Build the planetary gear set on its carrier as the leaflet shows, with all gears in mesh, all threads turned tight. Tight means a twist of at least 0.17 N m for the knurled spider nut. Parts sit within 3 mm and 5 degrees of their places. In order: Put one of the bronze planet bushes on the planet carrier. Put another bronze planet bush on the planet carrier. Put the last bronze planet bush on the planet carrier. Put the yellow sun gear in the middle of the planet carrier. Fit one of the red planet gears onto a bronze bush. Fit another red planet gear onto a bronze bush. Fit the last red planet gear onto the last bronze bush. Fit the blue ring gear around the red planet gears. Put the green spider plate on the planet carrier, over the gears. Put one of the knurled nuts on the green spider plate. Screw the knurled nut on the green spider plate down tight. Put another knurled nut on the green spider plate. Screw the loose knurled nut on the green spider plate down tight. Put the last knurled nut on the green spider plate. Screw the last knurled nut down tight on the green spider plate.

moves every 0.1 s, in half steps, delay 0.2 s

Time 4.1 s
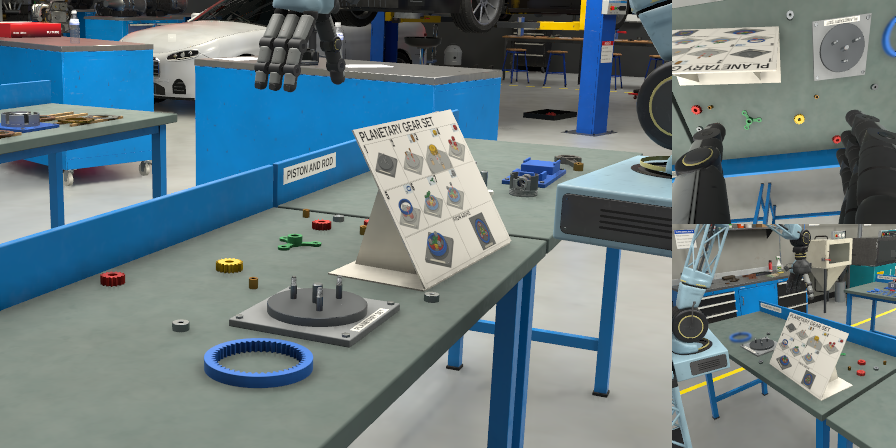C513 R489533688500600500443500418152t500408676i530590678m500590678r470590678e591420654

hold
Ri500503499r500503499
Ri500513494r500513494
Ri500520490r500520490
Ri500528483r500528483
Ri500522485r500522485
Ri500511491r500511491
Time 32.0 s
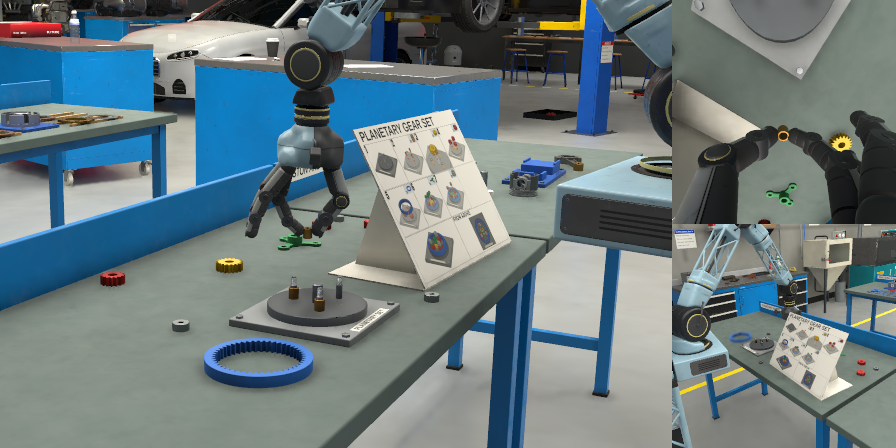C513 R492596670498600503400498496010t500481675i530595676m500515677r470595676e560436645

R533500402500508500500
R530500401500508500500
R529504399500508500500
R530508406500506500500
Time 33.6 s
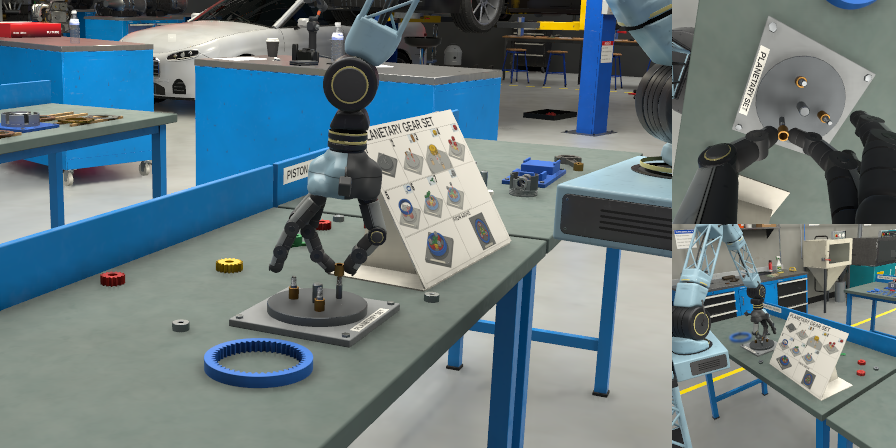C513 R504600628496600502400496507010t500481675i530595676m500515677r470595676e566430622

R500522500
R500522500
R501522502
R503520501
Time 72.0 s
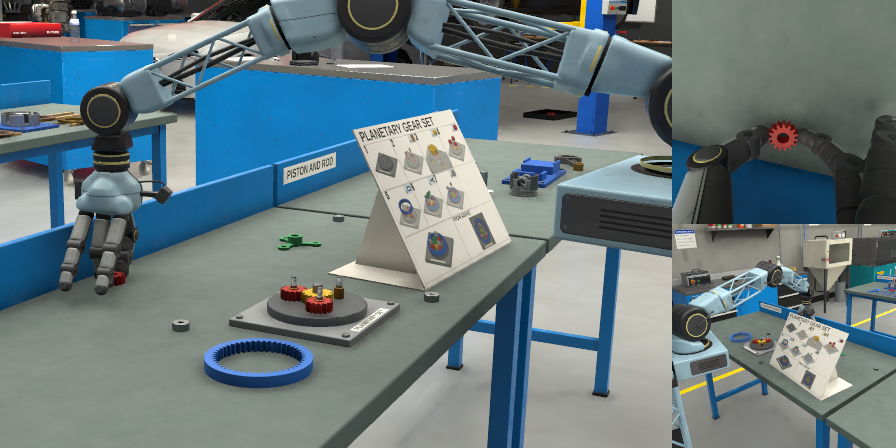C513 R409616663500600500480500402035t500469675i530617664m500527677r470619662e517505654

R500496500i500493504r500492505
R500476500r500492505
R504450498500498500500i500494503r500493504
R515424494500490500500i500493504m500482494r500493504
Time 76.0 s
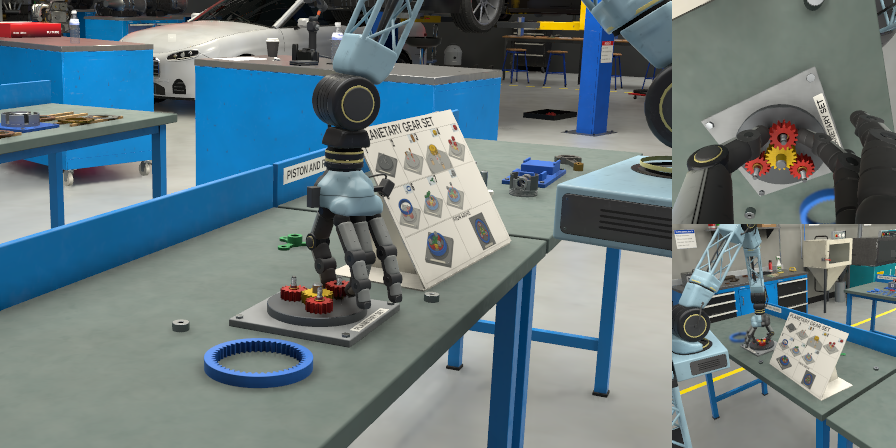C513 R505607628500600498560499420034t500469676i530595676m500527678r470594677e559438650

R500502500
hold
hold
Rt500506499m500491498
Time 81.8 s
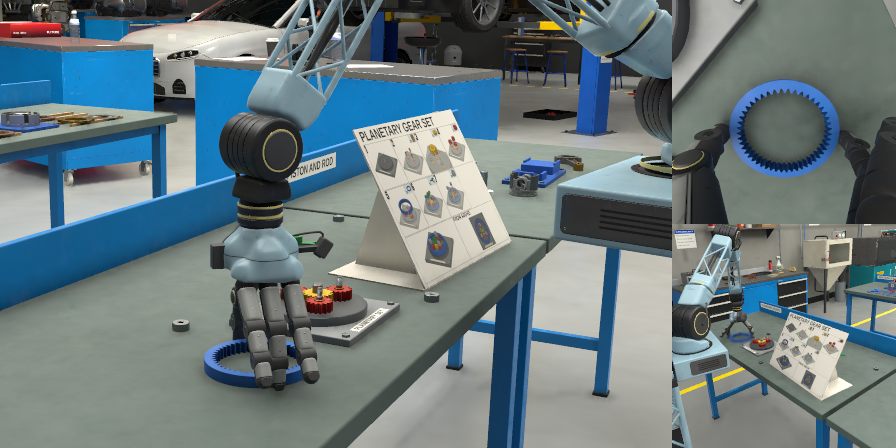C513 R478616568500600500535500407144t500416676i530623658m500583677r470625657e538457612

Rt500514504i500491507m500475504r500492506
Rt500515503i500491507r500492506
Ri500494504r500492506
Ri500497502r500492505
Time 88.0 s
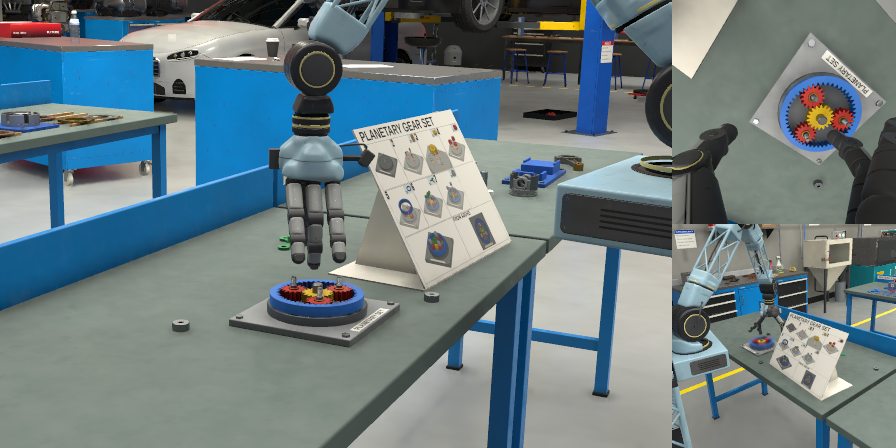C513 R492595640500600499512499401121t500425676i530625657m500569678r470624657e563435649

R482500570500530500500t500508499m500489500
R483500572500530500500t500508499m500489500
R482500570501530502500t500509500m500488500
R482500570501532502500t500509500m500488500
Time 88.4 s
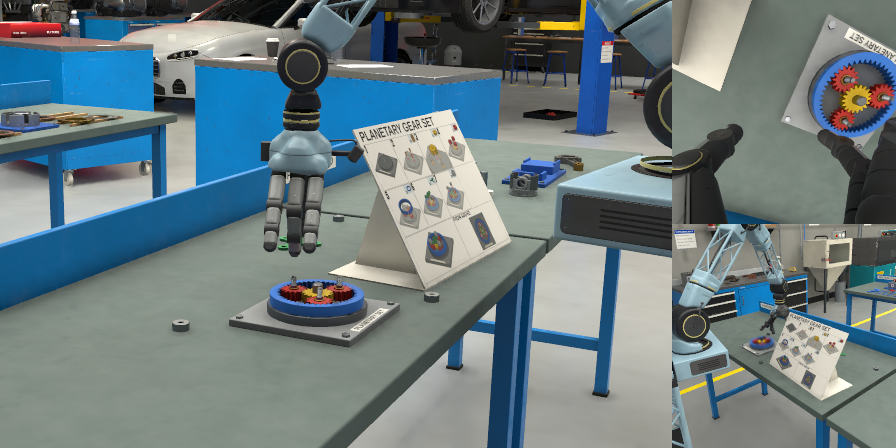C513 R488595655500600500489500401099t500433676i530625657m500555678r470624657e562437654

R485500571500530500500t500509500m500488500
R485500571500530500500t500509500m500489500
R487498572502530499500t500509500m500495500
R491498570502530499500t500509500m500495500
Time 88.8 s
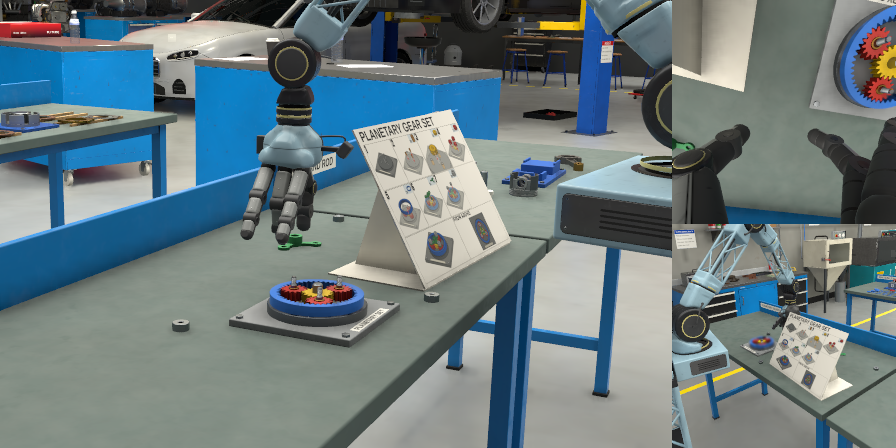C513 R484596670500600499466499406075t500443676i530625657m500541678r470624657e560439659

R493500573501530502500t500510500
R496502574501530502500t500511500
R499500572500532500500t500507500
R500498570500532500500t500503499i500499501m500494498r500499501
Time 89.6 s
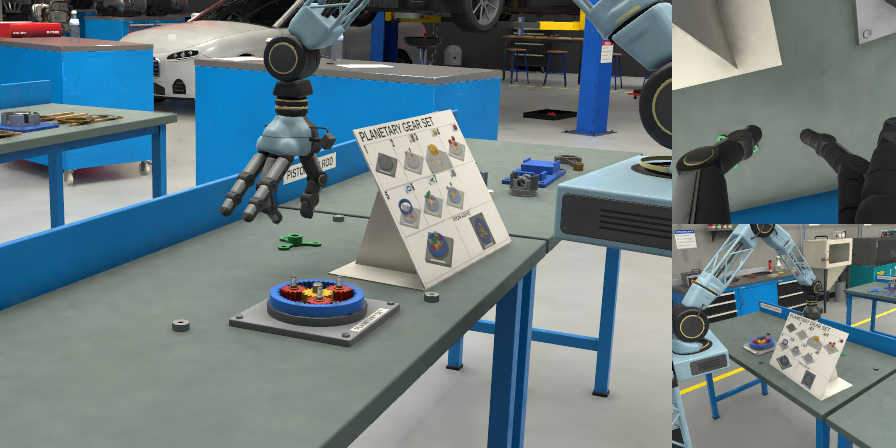C513 R482596702500600500427500431052t500458676i530624657m500533677r470625657e559445670

R504500574500528500500t500502500i500500499m500501501r500501499
R502506578500516500500t500502500i500501499m500505501r500503497
R503512584r500506494
R502524582
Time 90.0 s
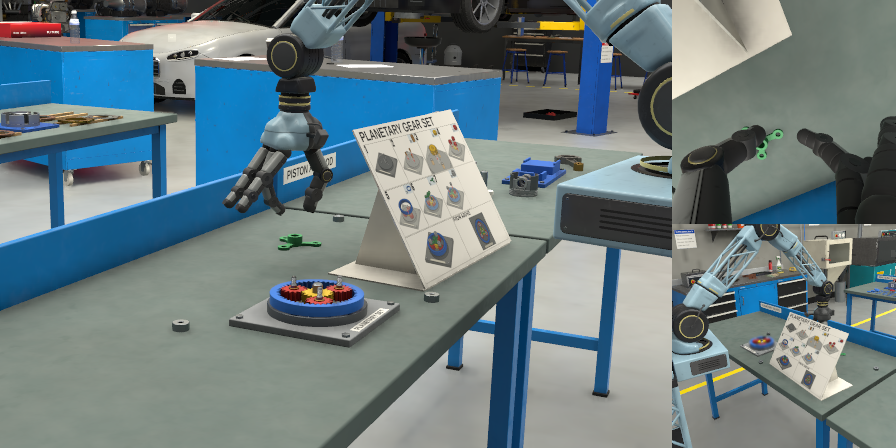C513 R483596718500600500414500448044t500463676i530622659m500530677r470619662e558448675

R503532575r500503497
R502532553
R501528533r500503497
R501514515503500501500r500506494
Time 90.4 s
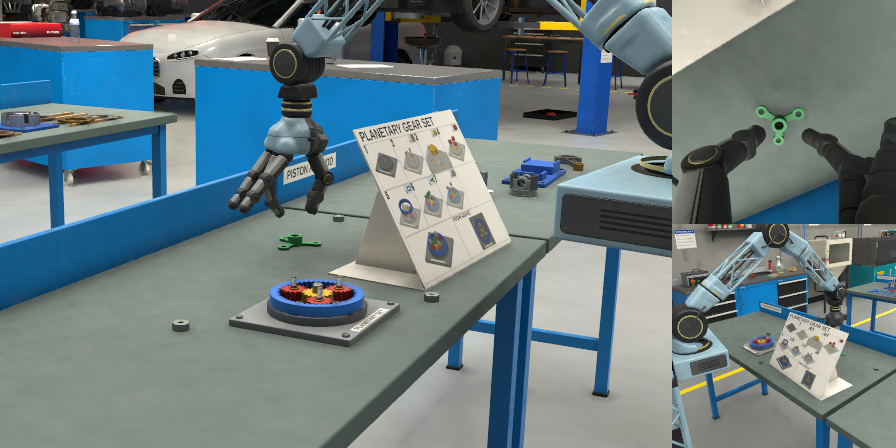C513 R483601735500600499414500449049t500463676i530625657m500535678r470619662e557456685

Rr500507494
R500498500
R500500500r500503497
R500504500t500502500m500498500r500503497
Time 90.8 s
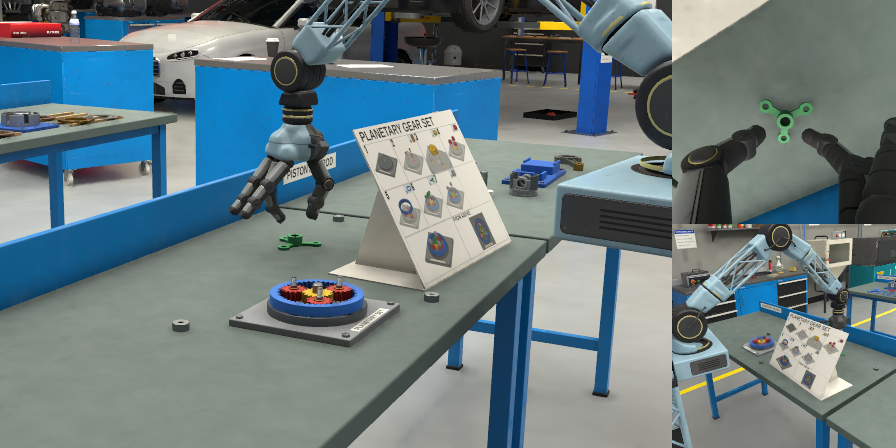C513 R483604738500600500414500449049t500463676i530625657m500535678r470620661e556459688

R499524498t500505500m500495500e488512499
R498544496500498500500e479524504
R496554497t500505500m500495500
R500548500500498500500t500505500m500495500
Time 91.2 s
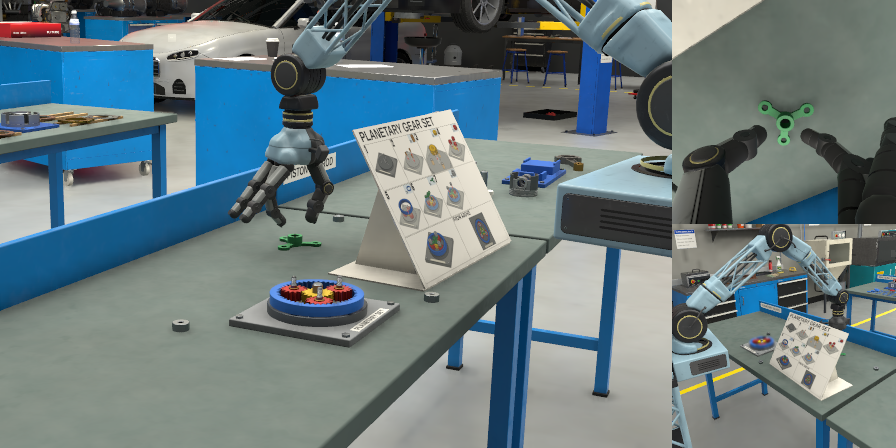C513 R483607738500600500414500449043t500466676i530625657m500532678r470621661e555460688

R500528500t500505500m500495500
Rt500505500m500495500
Rt500505500m500495500
Rt500504500m500495500
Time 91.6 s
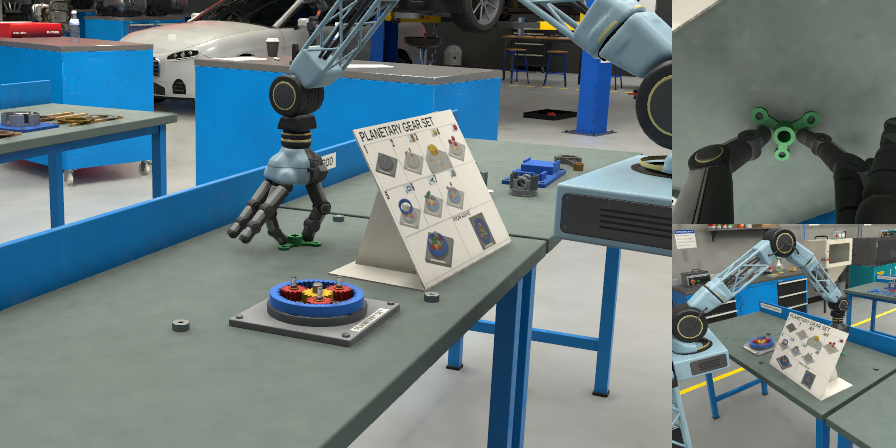C513 R483616737500600500415500448032t500471676i530625657m500526678r470621660e552465690

Rt500499500m500495500
Rt500503499i500499501m500495498r500503497
Rt500507498i500495504m500490496r500499500
Rt500512496i500493506m500486494r500495504
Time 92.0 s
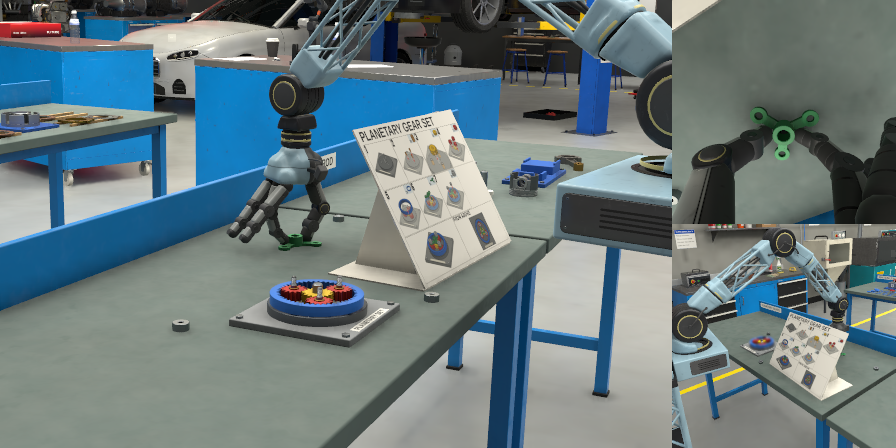C513 R483615737500600500415500447027t500473676i530625657m500523679r470621660e552465690

Ri500493506m500486495r500494505
Ri500492506m500485495r500495504
Rt500511497i500492506r500496503
Ri500492506m500484495r500496503
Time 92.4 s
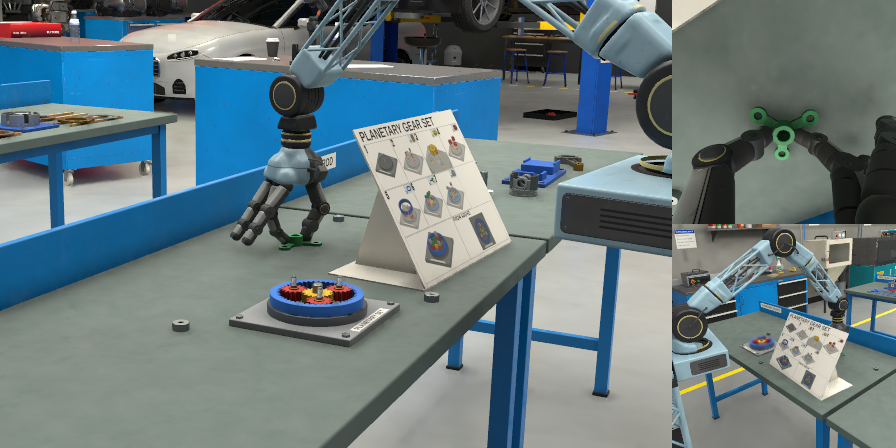C513 R483615737500600500415500447024t500475675i530618663m500522677r470613667e552465690

R502494499i500492505m500484494
R502470499i500492505m500483494
R501442493500498500500
R500420473500492500500i500494503r500499501
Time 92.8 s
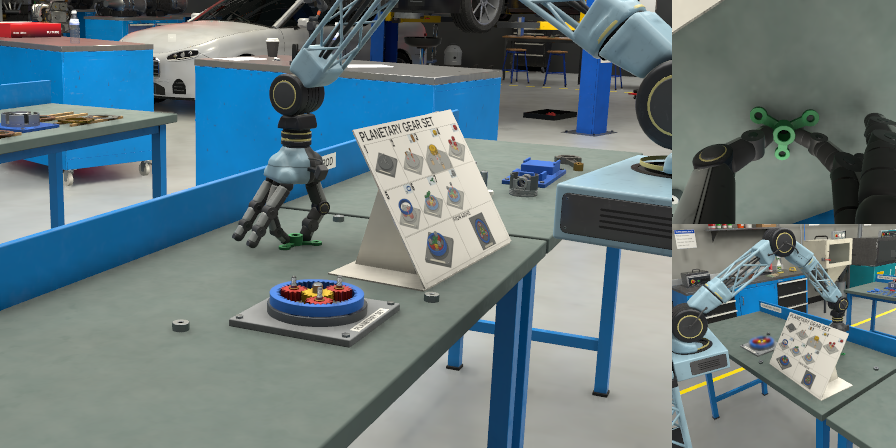C513 R483614737500600500415500447024t500475675i530608670m500522678r470609669e552465690

R499418449500486500500
R498438422500484500500i500495502
R496464405500486500500i500495502
R496486396500486500500
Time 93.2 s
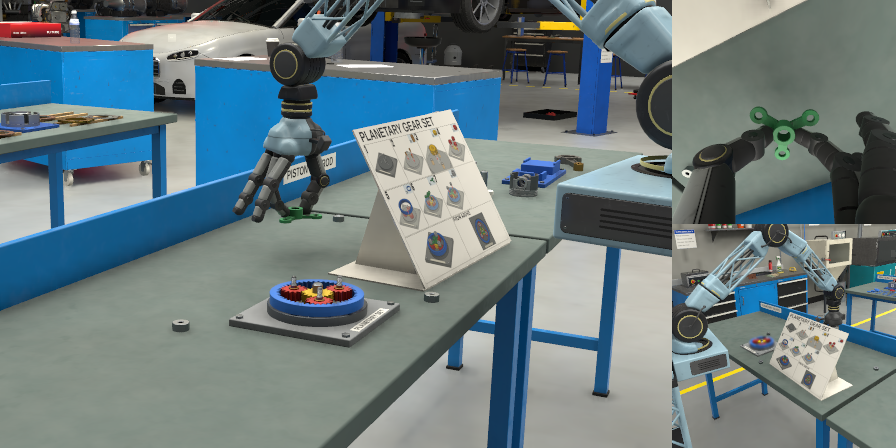C513 R483598730499600500419500441024t500475675i530601674m500522678r470607671e557455684

R496496392500486500500i500496502
R498500391499486498500
R496500392499486498500
R499500393498484501500
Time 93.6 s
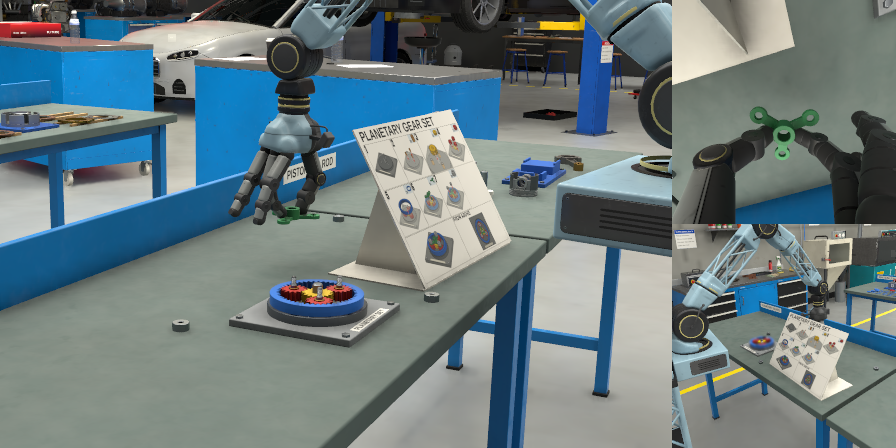C513 R482595707499600501426500433024t500475675i530596676m500522678r470606671e559446673

R503498393498484501500
R508498393500486500500e502480447
R510500393500486500500e501480445
R517500392498486501500e506480450
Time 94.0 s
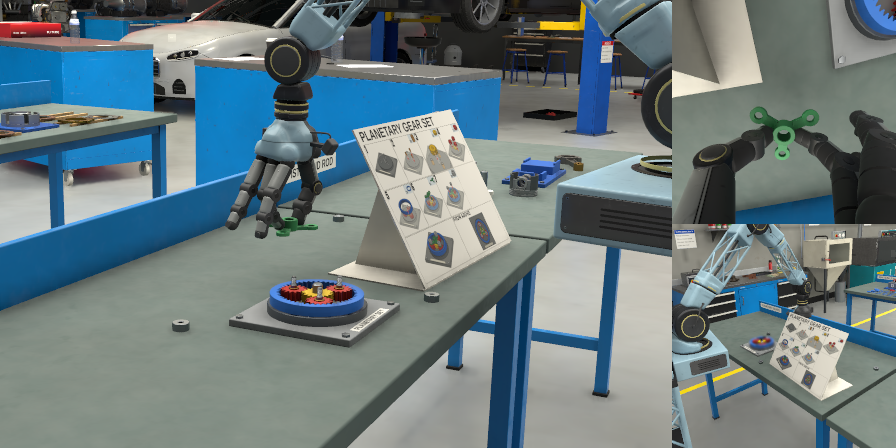C513 R482595684499600500434499425024t500475675i530594677m500522678r470606671e559442663

R523498396498486501500e510480454
R526500397500484500500
R527500396499484498500
R527500396497486499500
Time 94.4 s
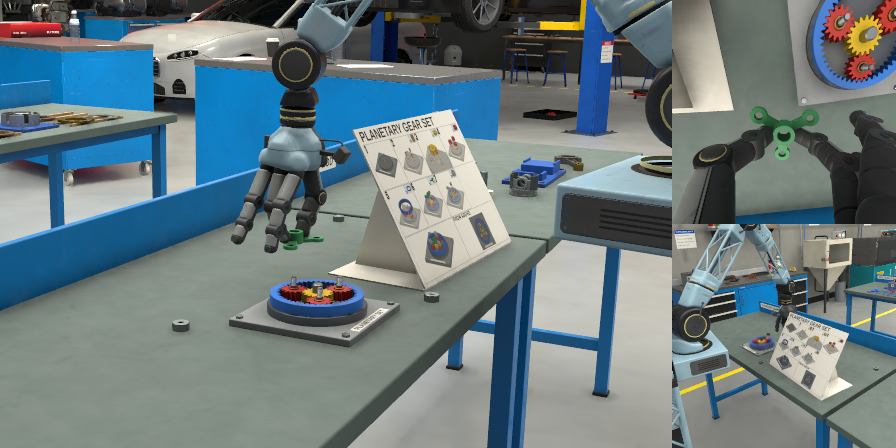C513 R486595661498600500442499418024t500475675i530594677m500522678r470606671e560437652

R530500397498486501500
R530502397500484500500
R527506400500486500500
R521514422498490501500
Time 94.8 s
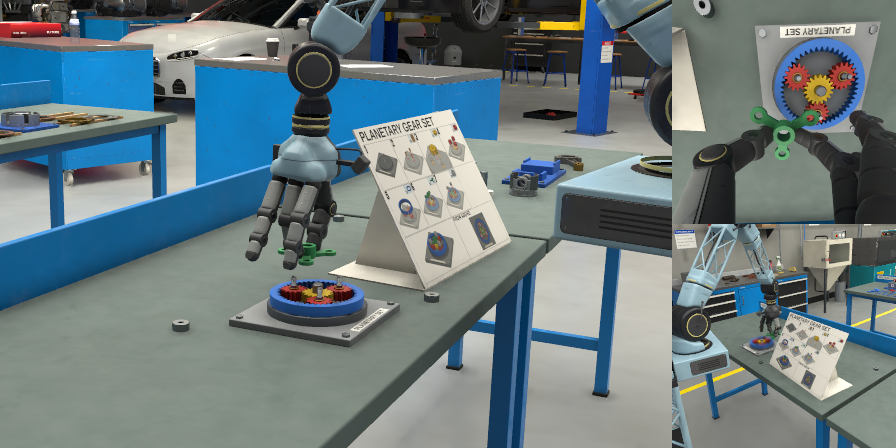C513 R492596638498600500452499412024t500475675i530594677m500522678r470606671e562434642

R515516447497492499500
R509510473
hold
R500500500500500500500
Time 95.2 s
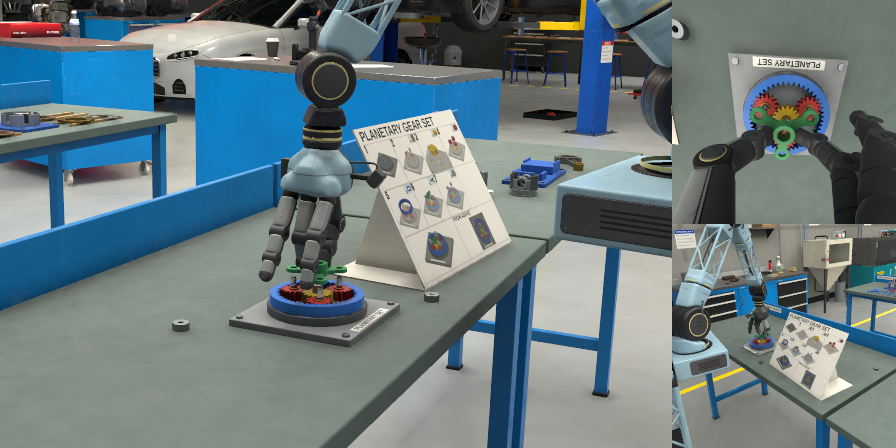C513 R496598623498600499459499409024t500475675i530594677m500522678r470606671e562433634

hold
hold
R500502500
R498504501
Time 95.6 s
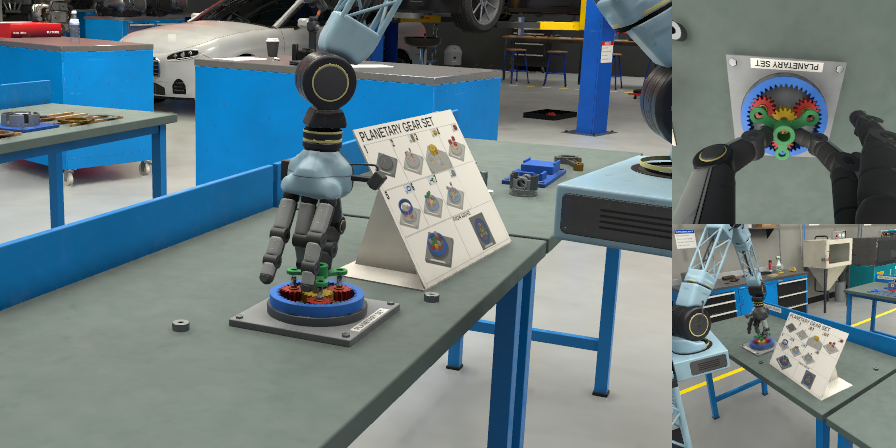C513 R496599622498600500459499409024t500475675i530594677m500522678r470606671e561433633

R498506501499500498500
R500506500
R500506500
R500508500
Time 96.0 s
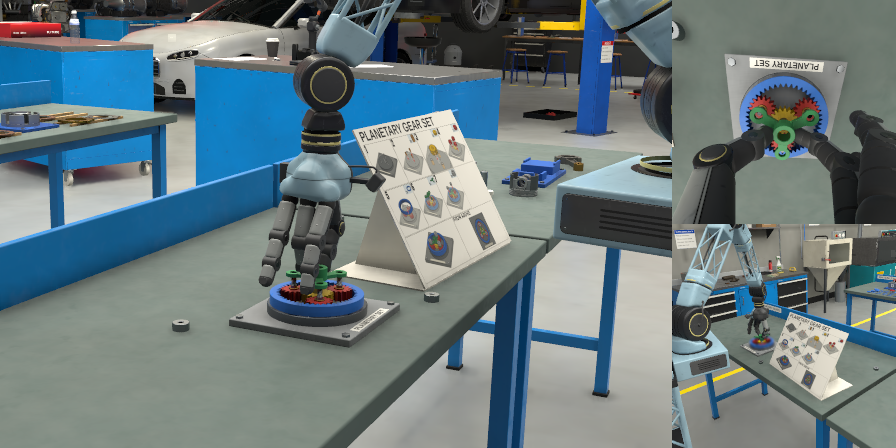C513 R496600622499600499459499409024t500475675i530594677m500522678r470606671e561434634

R500512500
R500516500
R500516500
R500512500
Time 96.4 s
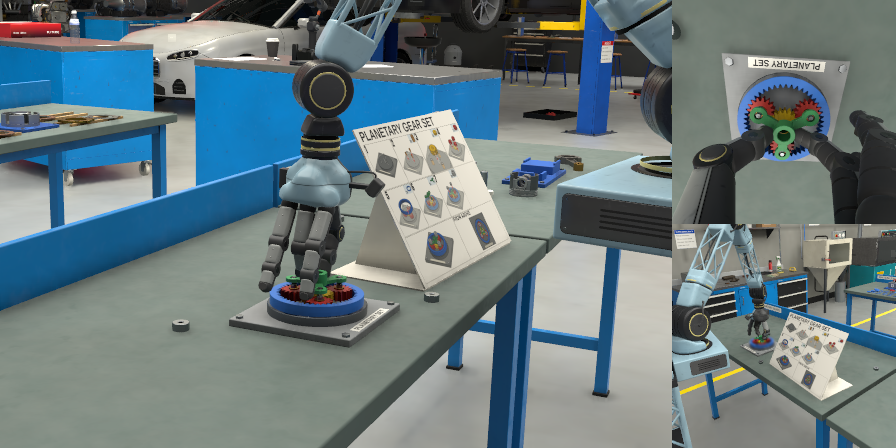C513 R496602622499600499459499409024t500475675i530594677m500522678r470606671e559435634

R501506502
hold
R500500500
hold
Rt500508498m500487496r500501499
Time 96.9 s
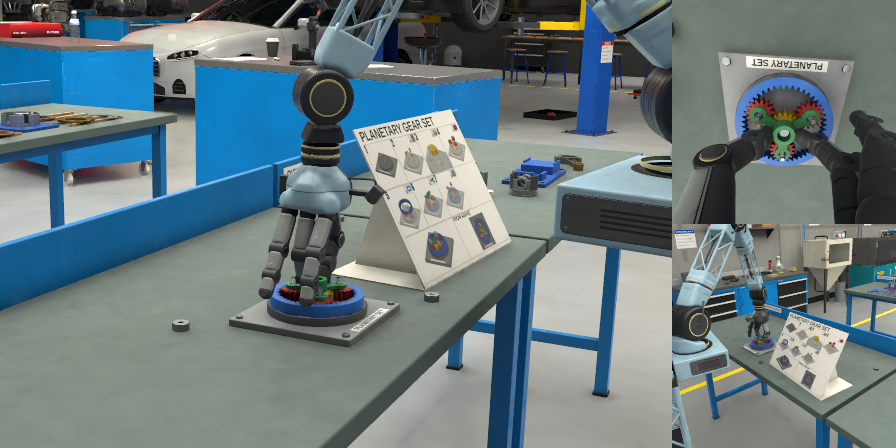C513 R496604622499600499459499409024t500475675i530594677m500522678r470606671e557437634

Rt500503499m500496499
Rt500499500m500501500r500501500
hold
R500500500t500499500
Rt500499500m500501500
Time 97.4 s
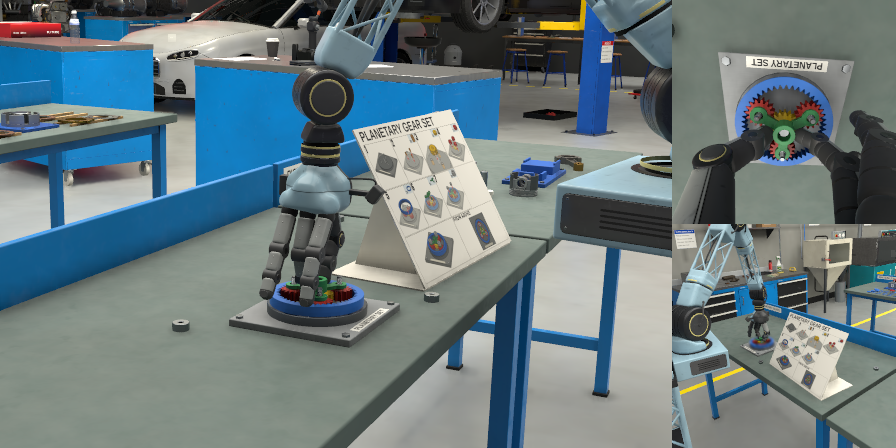C513 R496604622499600499459499409027t500474676i530594677m500524678r470604673e557437634

Rt500497500m500503500r500499501
Rt500492500i500510495m500507500r500506496
Rt500491500i500517491m500509500r500512491
Rt500494500i500517490m500506500r500508494
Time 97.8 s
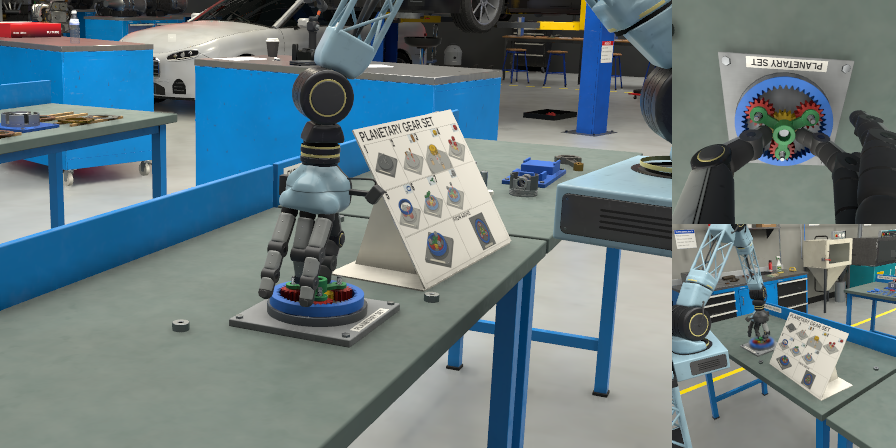C513 R496604622499600499459499409031t500472676i530595676m500526678r470606671e557437634

Rt500497500i500516489r500514489
Ri500514489m500501500
Ri500511491r500509492
Rr500505495
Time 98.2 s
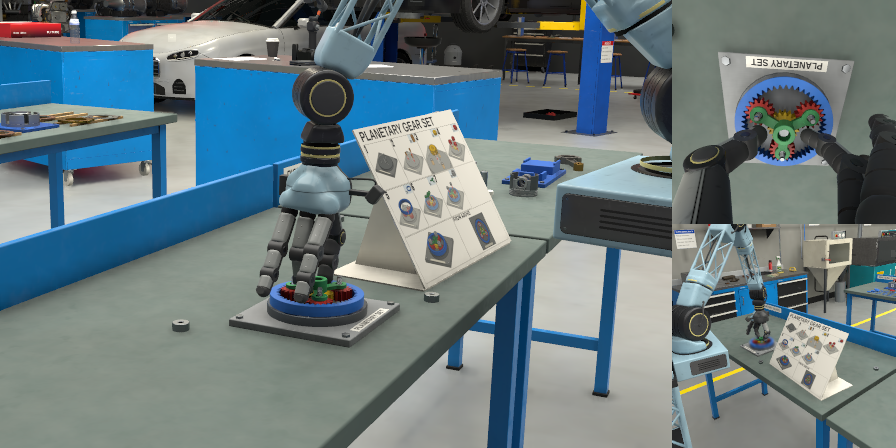C513 R496604622499600499459499409045t500465676i530615665m500533678r470617664e557437634

Ri500504497
R500498500
R498494501
R490470503
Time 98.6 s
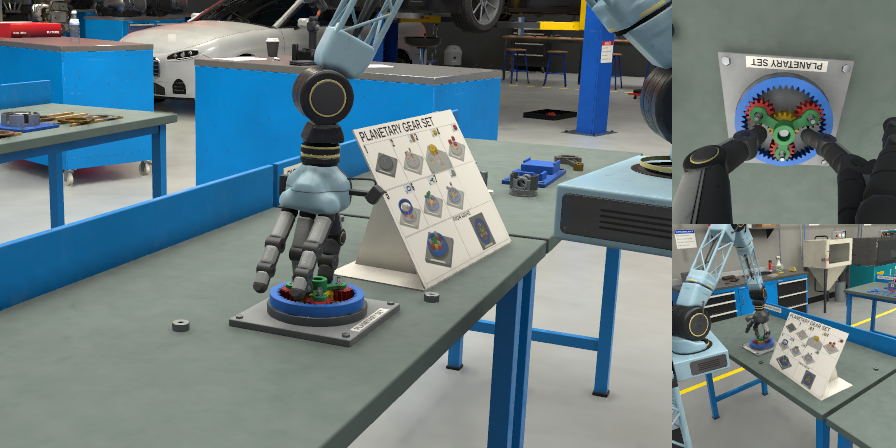C513 R496604622499600499459499409045t500465676i530625657m500533678r470624658e557437634

R474448507
R441456508
R409478506500498500500
R394496487502496499500
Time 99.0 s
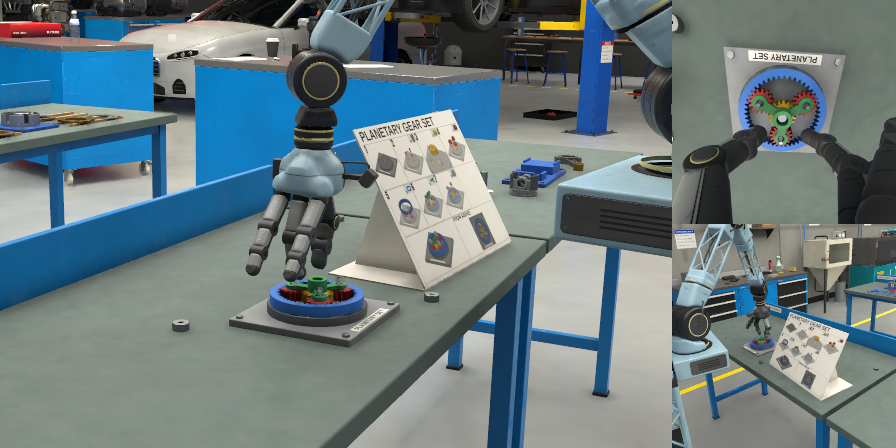C513 R491597623499600499459499409045t500465676i530625657m500533678r470624657e560434635

R397500465502496499500
R403500447e445548468
R405506443500496500500e446552465
R409520441
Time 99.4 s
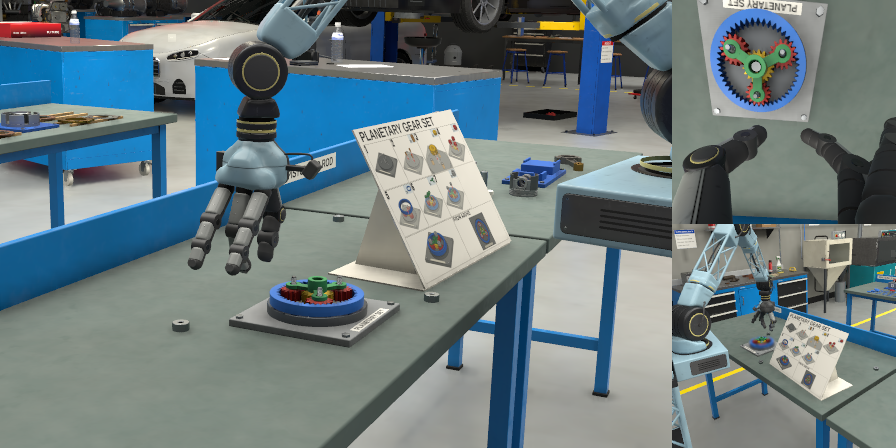C513 R469595619500600500461500408045t500465676i530625657m500533678r470624657e551442634

R416532446501496502500
R433540458
R457540473
R479524486
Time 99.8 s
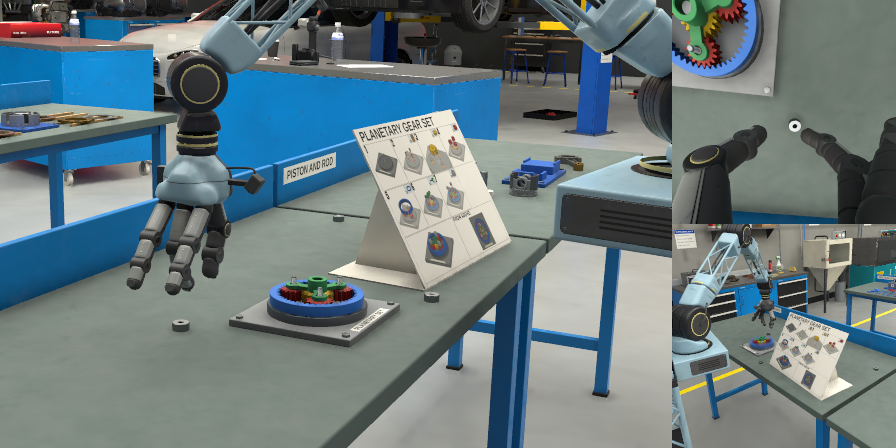C513 R450600607501600500463500407045t500465676i530625657m500533678r470624657e539455627

hold
R501500502
hold
R501500502500498500500
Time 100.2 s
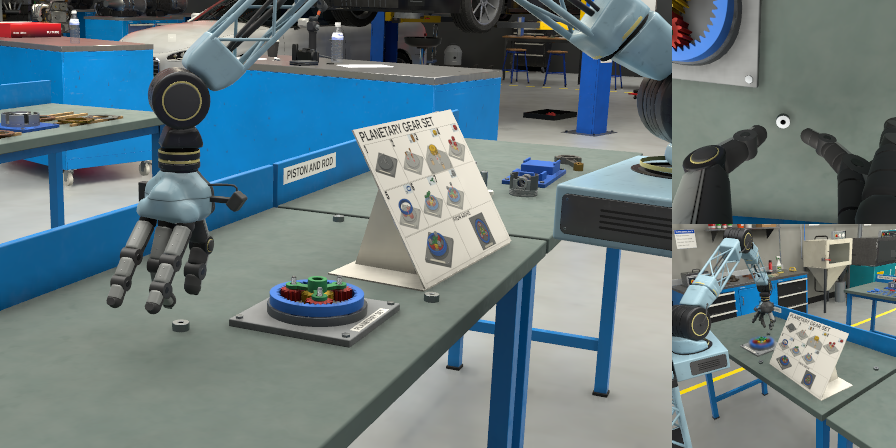C513 R446605604500600500463500407045t500465676i530625657m500533678r470624657e533462624

hold
R500512500t500504500m500496500
R499534503t500505500m500495500
R497550504t500505500m500495500
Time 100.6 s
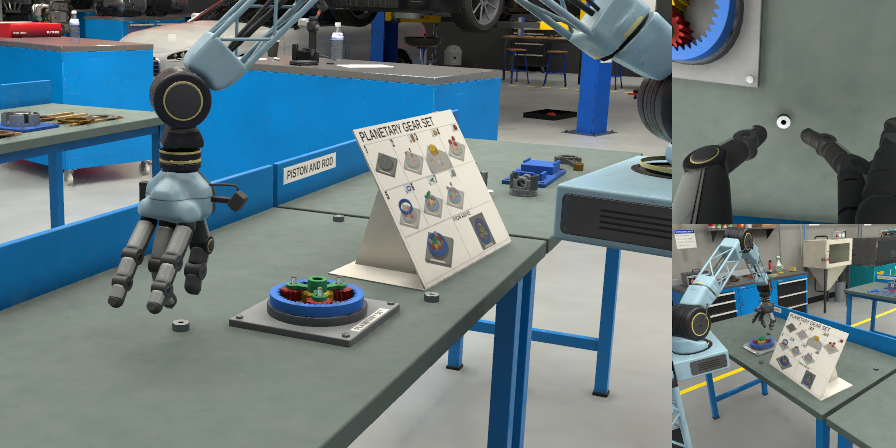C513 R446605605500600500464500407045t500465676i530625657m500533678r470624657e534462625

R498550501t500505500m500495500
R500536500t500505500m500495500
R500516500t500505500m500495500
Rt500505500m500495500
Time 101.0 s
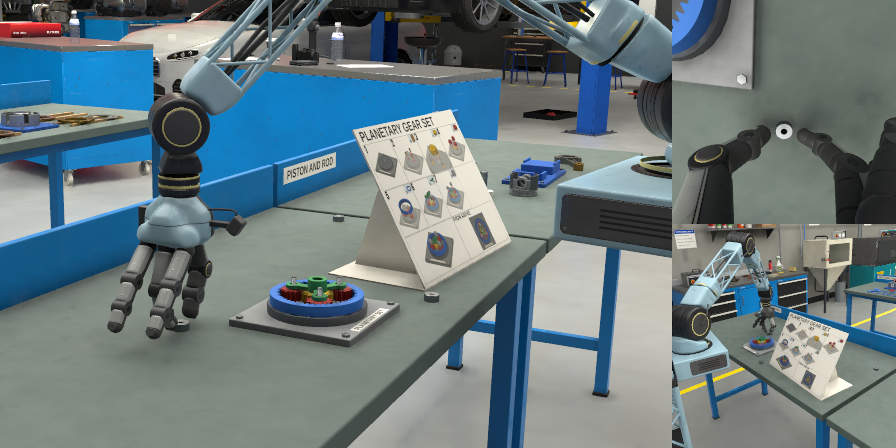C513 R446615605500600500464500407033t500471676i530625657m500527678r470624657e530467625

Rt500505500m500495500
Rt500505500m500495500
Rt500505500m500495500
Rt500501500m500499500
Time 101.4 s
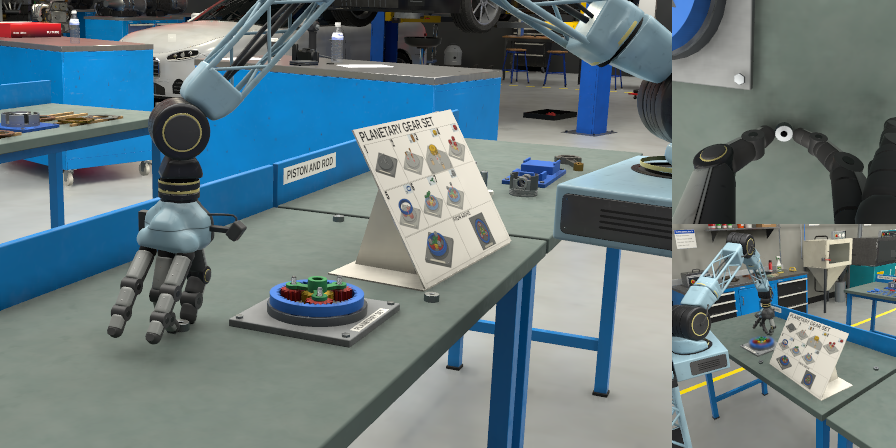C513 R446616605500600500464500407022t500476676i530625657m500521678r470624657e529468624

Rt500504498i500498501m500493497r500498502
Rt500508497i500495505m500486495r500495505
Rt500511496i500493506m500482493r500493506
Ri500492506m500484494r500492506
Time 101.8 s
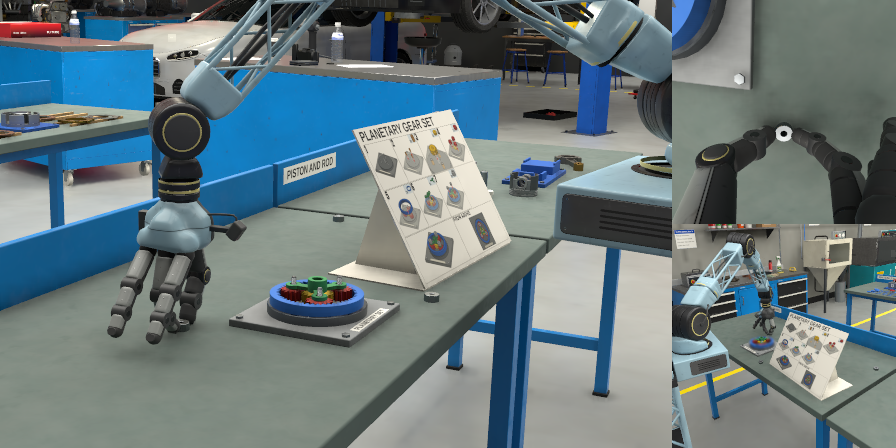C513 R446616605500600500464500407019t500477676i530623658m500520678r470623658e529468624

Rt500512496i500492506m500484494r500492506
Ri500492506r500492506
R502486499500498500500i500492505r500492505
R503458501500496500500i500492505r500492505
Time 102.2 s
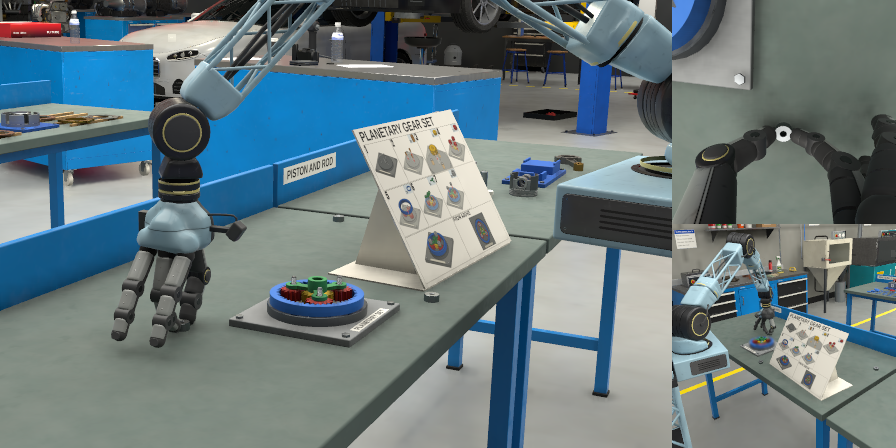C513 R446616605500600500464500407017t500478676i530614665m500518677r470614665e529468624

R510428506500488500500i500492505r500492505
R525410514500476500500i500492505r500492505
R550420526499468498500i500492505r500492504
R574448538499466498500
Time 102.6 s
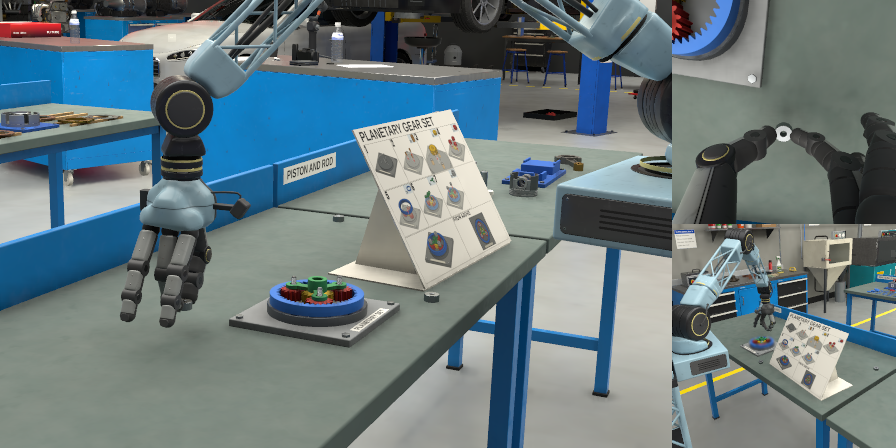C513 R447605606500600501471500404017t500478675i530605671m500518678r470604672e533463626

R588476549501466497500
R596492552501466497500i500499500r500496502
R598500551501464497500
R597504553501464497500
